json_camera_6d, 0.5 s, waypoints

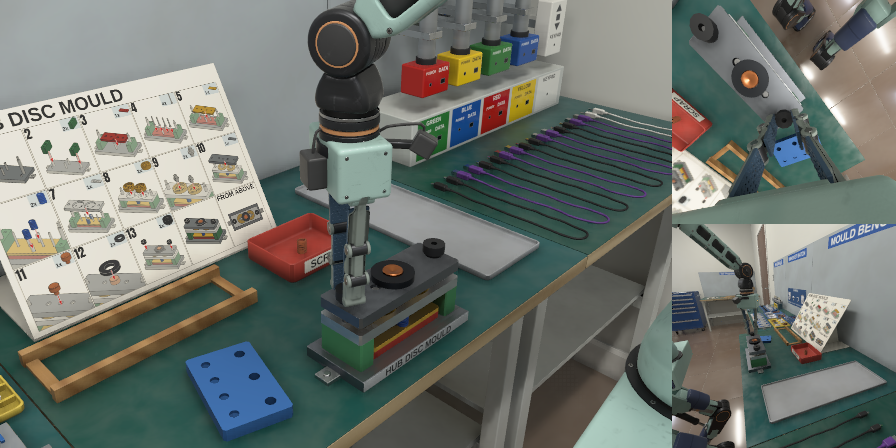R 14 65 809, 0 89 46, 35 43 -83, 27. Base. Camera 561, 0 -89 -46
{"arm": {"position": [0.014, 0.065, 0.809], "rotation": [0.937, -0.161, 0.310, 0.349, 0.434, -0.830], "gripper": 0.027}, "base": [0.000, 0.000, 0.000]}

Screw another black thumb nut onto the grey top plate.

{"arm": {"position": [0.014, 0.067, 0.809], "rotation": [1.000, -0.004, 0.013, 0.013, 0.458, -0.889], "gripper": 0.042}, "base": [0.000, 0.000, 0.000]}
